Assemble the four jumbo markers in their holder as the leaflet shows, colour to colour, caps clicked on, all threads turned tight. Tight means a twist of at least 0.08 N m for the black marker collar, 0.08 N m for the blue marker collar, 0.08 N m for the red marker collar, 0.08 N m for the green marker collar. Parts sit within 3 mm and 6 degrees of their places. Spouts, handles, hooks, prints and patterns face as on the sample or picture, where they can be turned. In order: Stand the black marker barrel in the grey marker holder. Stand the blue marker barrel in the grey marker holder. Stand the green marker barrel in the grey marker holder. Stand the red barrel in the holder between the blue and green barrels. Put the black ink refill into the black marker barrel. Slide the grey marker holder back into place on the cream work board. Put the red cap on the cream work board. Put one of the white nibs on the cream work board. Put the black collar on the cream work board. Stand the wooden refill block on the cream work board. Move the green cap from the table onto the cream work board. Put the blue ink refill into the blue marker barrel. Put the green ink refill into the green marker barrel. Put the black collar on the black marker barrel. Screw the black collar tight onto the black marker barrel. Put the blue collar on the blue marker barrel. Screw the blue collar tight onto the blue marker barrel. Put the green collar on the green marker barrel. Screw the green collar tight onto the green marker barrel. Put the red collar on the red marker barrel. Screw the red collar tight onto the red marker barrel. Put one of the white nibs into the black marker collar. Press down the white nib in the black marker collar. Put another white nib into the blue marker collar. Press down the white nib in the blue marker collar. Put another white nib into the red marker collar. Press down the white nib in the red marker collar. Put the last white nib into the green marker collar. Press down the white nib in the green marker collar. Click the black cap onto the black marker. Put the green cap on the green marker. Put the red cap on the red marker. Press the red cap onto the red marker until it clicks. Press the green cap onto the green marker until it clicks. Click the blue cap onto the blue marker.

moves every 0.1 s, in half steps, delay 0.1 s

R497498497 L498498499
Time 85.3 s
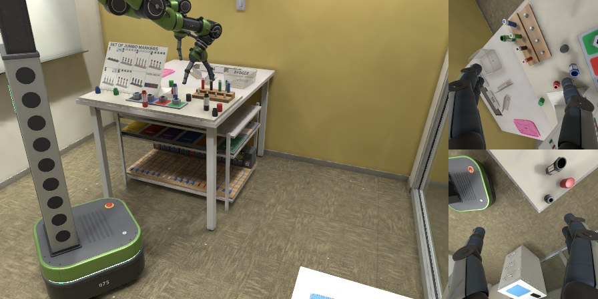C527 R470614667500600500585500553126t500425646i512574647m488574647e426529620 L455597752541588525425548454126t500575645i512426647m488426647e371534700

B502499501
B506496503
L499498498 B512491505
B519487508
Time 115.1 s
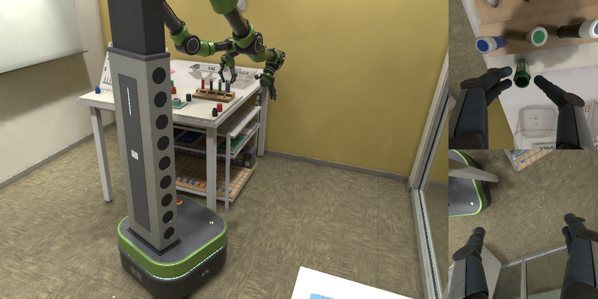C527 R557654712500600500568500574126t500425646i512574647m488574647e527569655 L506646771500600500418500557034t500526646i512475647m488475646e454580706

L499506498t500495500i500505500m500505500
Lt500495500i500505500m500505500
Lt500495500i500505500m500505500
Lt500499500i500502500m500505500
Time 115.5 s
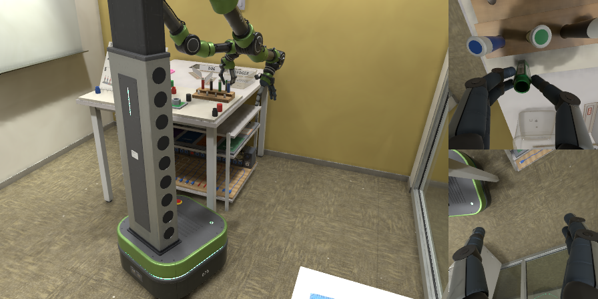C527 R557654712500600500568500574126t500425646i512574647m488574647e527569655 L506648771500600500418500557023t500520646i512480647m488480646e454580706

Li500500499m500505500
Lt500496498i500503499m500502499
Lt500491497i500506498m500504498
Lt500490497i500507498
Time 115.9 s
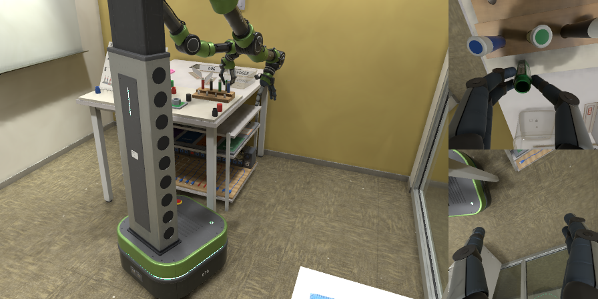C527 R557654712500600500568500574126t500425646i512574647m488574647e527569655 L506648771500600500418500557021t500519646i512481647m488483647e454580706

L498494499m500505498
L501480502501502498500i500507498
L503460503503504497500
L503432503503508497500i500508498m500506498
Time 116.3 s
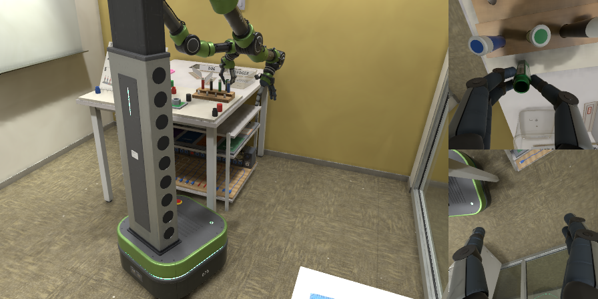C527 R557654712500600500568500574126t500425646i512574647m488574647e527569655 L506647771500600500418500558019t500518645i512481647m488483646e454580706

L498406499503510497500
L488384493503512497500t500492497
L473372485506516498500
L453374473506520498500t500491496i500509497m500507497
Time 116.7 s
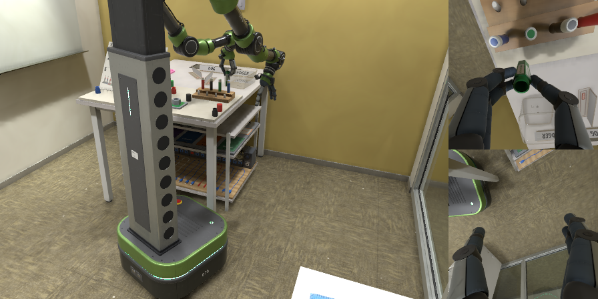C527 R558654712500600500568500574126t500425646i512574647m488574647e527569655 L506631772502600502422501563019t500518645i512481647m488483646e452582705

L434386458506522498500t500490496i500510497m500508497
L414408443506524500500
L398434431504524501500t500490497
L390462423503524503500
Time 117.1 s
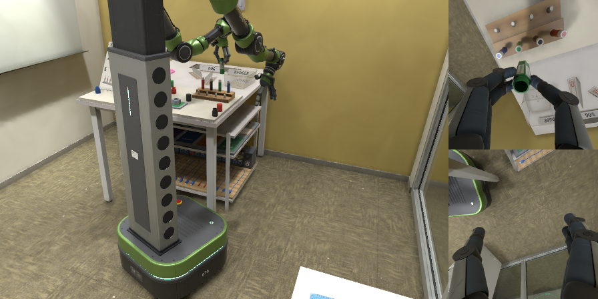C527 R557654712500600500568500574126t500425646i512574647m488574647e527569655 L495614765504600506430499572018t500517645i512481647m488483646e445588699

L385484415501520502500
L386506411499518502500
L388520410497516503500
L390532410495516504500
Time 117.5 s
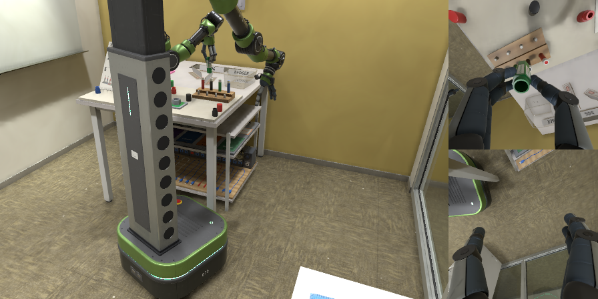C527 R557654712500600500568500574126t500425646i512574647m488574647e527569655 L477611752504600506439498579018t500518645i512481647m488483646e429596687

L395538411495514504500
L396544410495514504500
L399550412492512502500
L399556414492514502500
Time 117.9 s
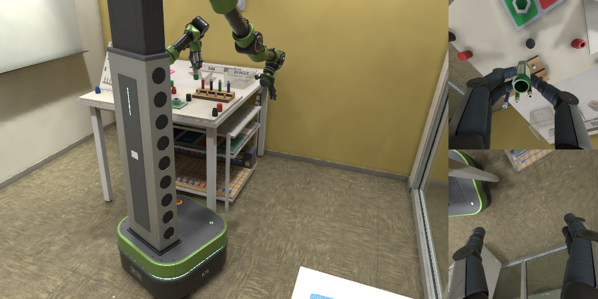C527 R557654712500600500568500574126t500425646i512574647m488574647e527569655 L459618738503600503446499584018t500518645i512481647m488483646e411599671

L402562417492514502500
L408566422495516504500
L416566430495516504500
L435562445496516501500
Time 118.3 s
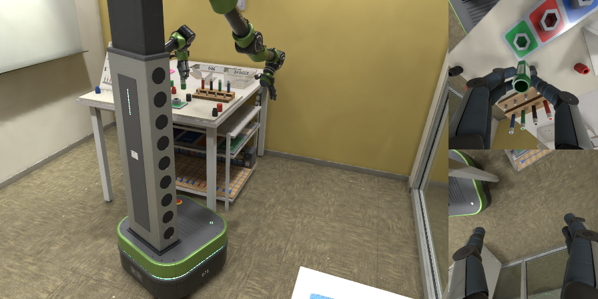C527 R557654712500600500568500574126t500425646i512574647m488574647e527568655 L443628725502600499453502588018t500518645i512481647m488483646e393596654

L454552463498514501500
L476536480
L489518491500506500500
hold
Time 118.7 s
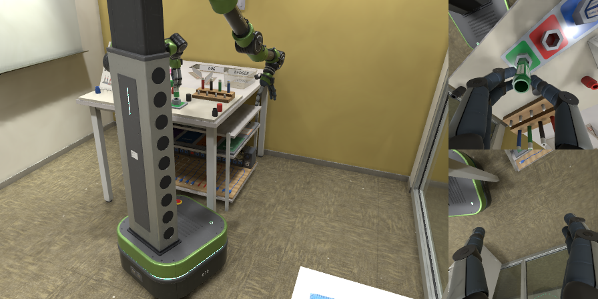C527 R557654712500600500568500574126t500425646i512574647m488574647e527568655 L436636719501600497460503592018t500517645i512481647m488483646e384591643

hold
hold
hold
L501504498499498504500
L504508499498498507500
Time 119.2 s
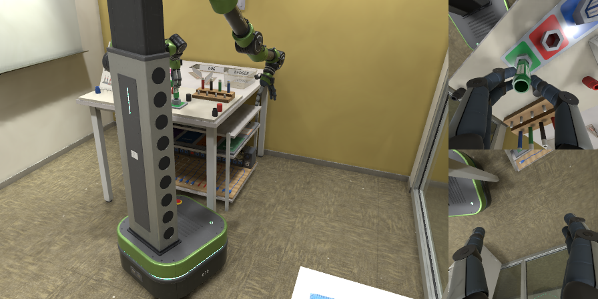C527 R557654712500600500568500574126t500425646i512574647m488574647e527568655 L436637719501600497461503592018t500517645i512481647m488483646e383591642

L504510499
L502510499499500504500
L499512498
L499514498
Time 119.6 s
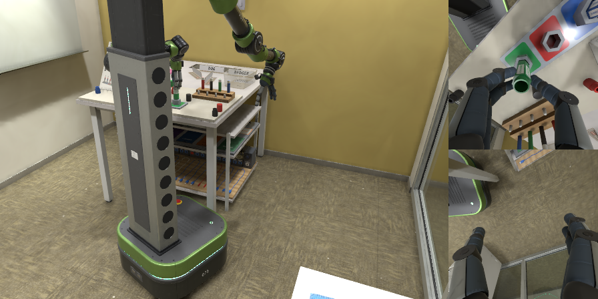C527 R557654712500600500568500574126t500425646i512574647m488574647e527568655 L436638719498600496460502592018t500517645i512481647m488483646e384592644

L499522498
L499530498
L498532499
L498530499
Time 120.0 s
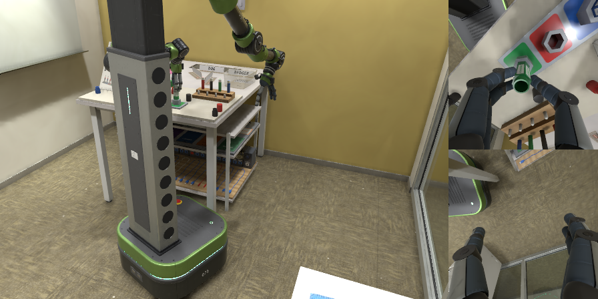C527 R557654712500600500568500574126t500425646i512574647m488574647e527568655 L436642719497600496460502592018t500517645i512481647m488483646e384592644

L499520498
L499510498
hold
hold
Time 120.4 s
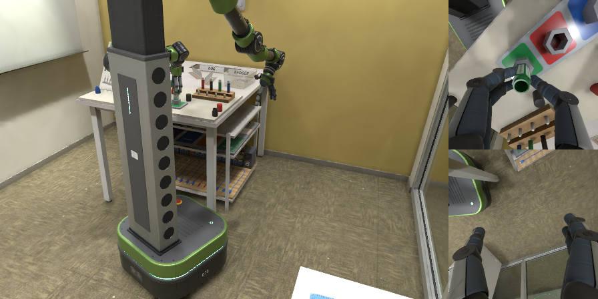C527 R557654712500600500568500574126t500425646i512574647m488574647e527568655 L436646719497600496460502592018t500517645i512481647m488483646e383591644

L499498498t500493498i500508498m500505499
L499494498t500498499i500503499m500502499
L499482498t500501500i500499500m500499500
L499468498t500502500i500498500m500498500
L499452498500498500500t500503500i500496500m500496500
L499444498500494500500t500504500i500496500m500496500
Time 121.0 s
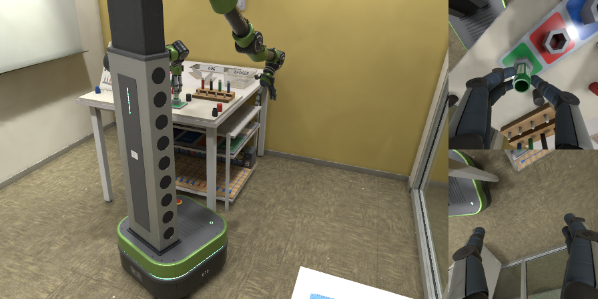C527 R557654712500600500568500574126t500425646i512574647m488574647e527568655 L436644719497600496460502592022t500519645i512480647m488482646e383591644

L496448501502484499500t500512500i500489500m500488500
L491456505502472499500t500512500m500489500
L486466510504462499500
L481472514504458499500m500495500
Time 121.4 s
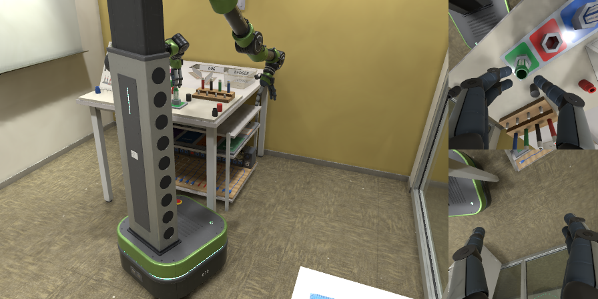C527 R557654712500600500568500574126t500425646i512574647m488574647e527568655 L435635720498600497453502588040t500529645i512471647m488473646e385592645

L478478517504456499500
L476484517502456499500
L476488517502456499500
L478492517502458499500
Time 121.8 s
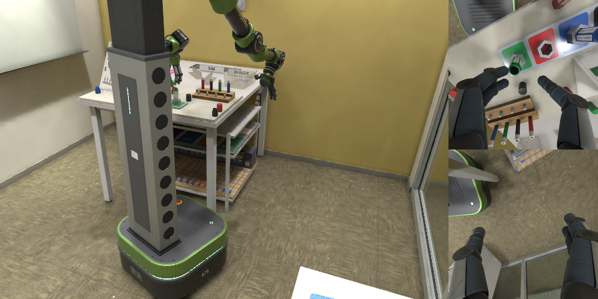C527 R557654712500600500568500574126t500425646i512574647m488574647e527568655 L432631722499600499433501575048t500533645i512468647m488468646e389594646

L481494514502466499500
L484496511502474499500
hold
hold
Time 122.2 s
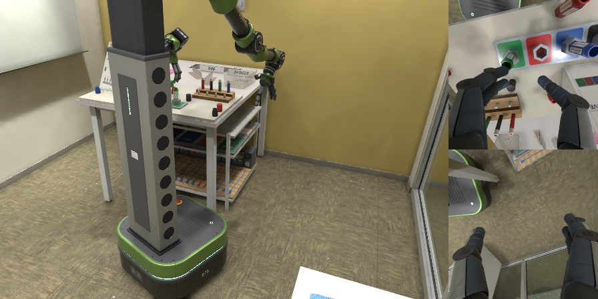C527 R557654712500600500568500574126t500425646i512574647m488574647e527568655 L429630725500600499419501559048t500533645i512468647m488468646e393595648

hold
hold
B499499500
B494493500
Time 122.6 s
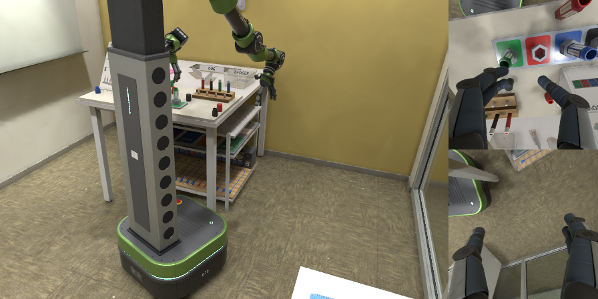C527 R557654712500600500568500574126t500425646i512574647m488574647e527568655 L429630726500600500418500557048t500533645i512468647m488468646e394595648

B484482500
B476473500
L500494485502500501500 B475471500
B481478499
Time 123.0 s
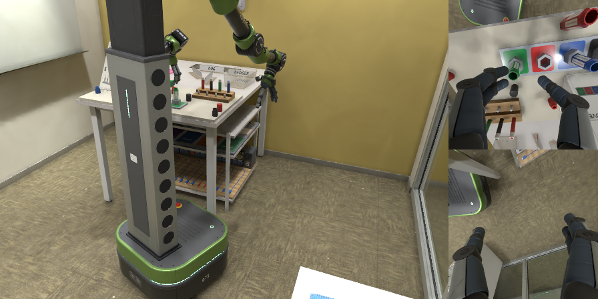C527 R558654702500600499568500574126t500425646i512574647m488574647e528569646 L429631716500600499418500557048t500533645i512468647m488468646e394595639

B491489499
hold
hold
hold
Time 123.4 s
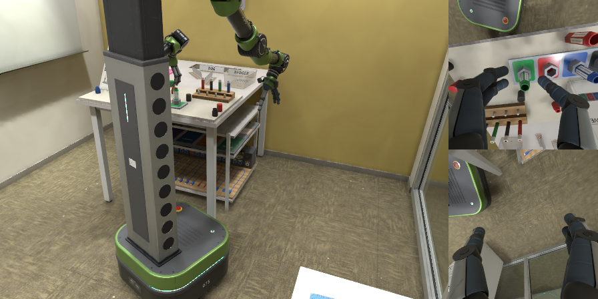C527 R559654694500600500568500573126t500425646i512574647m488574647e530568639 L431630709500600500418499557048t500533645i512468647m488468646e396595631

hold
hold
hold
hold
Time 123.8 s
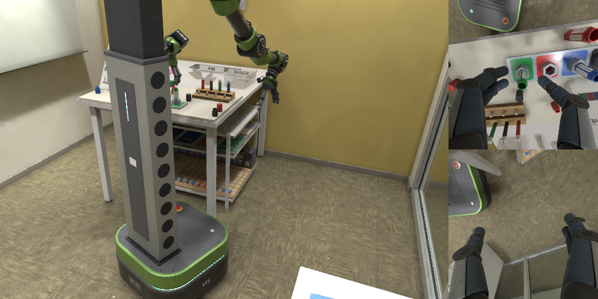C527 R559654695500600500568500574126t500425646i512574647m488574647e529569639 L430630709500600500418500557048t500533645i512468647m488468646e395595632

hold
hold
L500500500
hold
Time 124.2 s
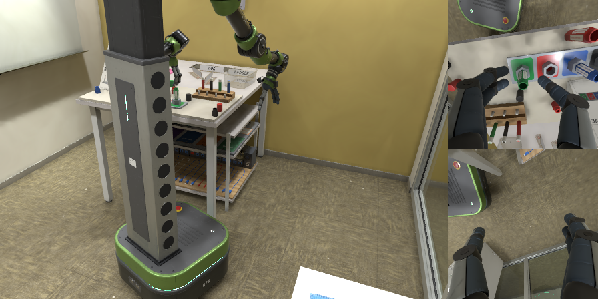C527 R559654696500600500568500574126t500425646i512574647m488574647e529568639 L431631710500600500418500557048t500533645i512468647m488468646e395595632

hold
hold
R499494498 L499500498
R499490498e503488503 Le500492500
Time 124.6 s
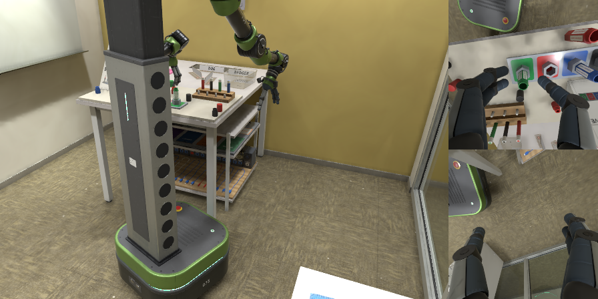C527 R559654695500600500568500574126t500425646i512574647m488574647e529568639 L431630709500600500418500557048t500533645i512468647m488468646e395595632

R499482498e503480503 Le499482498
R499476498e503470503 Le497474497
R499468498e503464503 Le497468497
R499462496e501460504 L499500498e497462497
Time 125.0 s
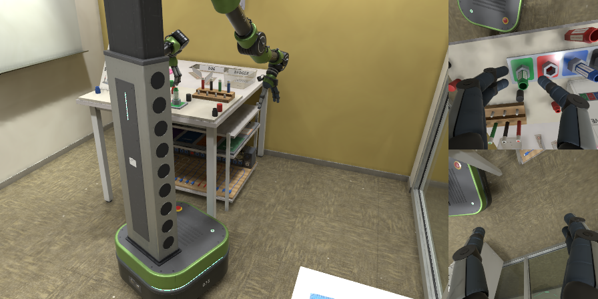C527 R559652695500600500568500574126t500425646i512574647m488574647e529566639 L431631710500600500418500557048t500533645i512468647m488468646e395593631

R499456496e501454504 Le497456497
R499452496e501448502 Le497450497
R499448498e501444504 Le497446497
R498446499e501442504 L499500498e497444497
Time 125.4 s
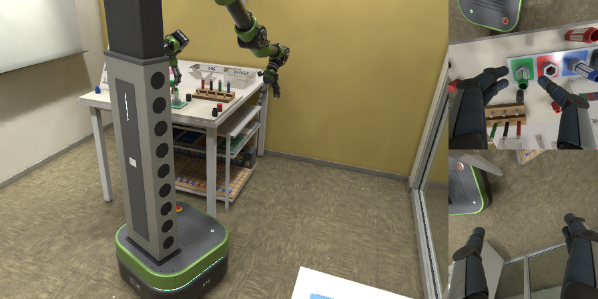C527 R559644695500600500568500574126t500425646i512574647m488574647e529560639 L431631710499600500418500557048t500533645i512468647m488468646e394586631

R498442499e501442504 Le499444498
R498442499e501442502 Le499444498
R499442496e501444502 Le500446500
R499442496e502444501 Le501446502
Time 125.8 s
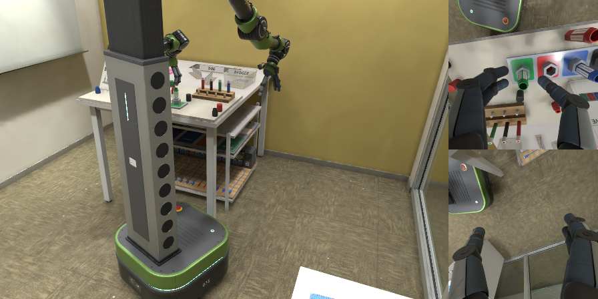C527 R559635696500600500568500574126t500425646i512574647m488574647e529551639 L431631710500600500418500557048t500533645i512468647m488468646e394577630

R499444496e503442503 Le503446503
R499448498e503440503 Le503448503
R499452498e504444505 Le503452503
R499456498e503452503 Le504458505
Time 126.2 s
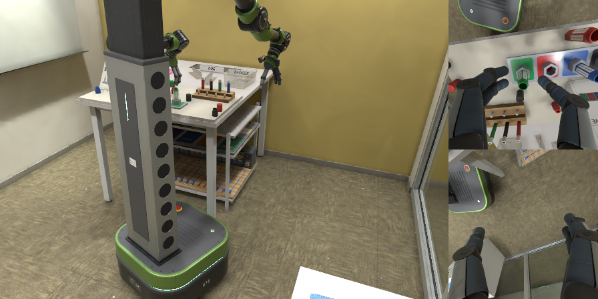C527 R559627695500600500568500574126t500425646i512574647m488574647e529542639 L431631710500600500418500557048t500533645i512468647m488468646e394568630

R499462498e502460501 L499498498e504466505
R499468496e501468502 L499496498e503472503
R499476496e501474502 Le503478503
R499482496e501480502
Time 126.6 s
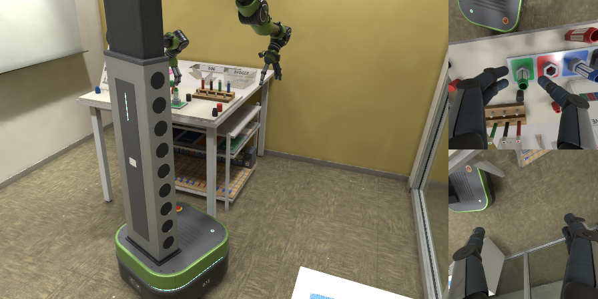C527 R559621695500600500568500574126t500425646i512574647m488574647e529535639 L431631710500600500418500557048t500533645i512468647m488468646e395562631

Re501488504
hold
hold
L498498499500498500500
L495498504501484498500
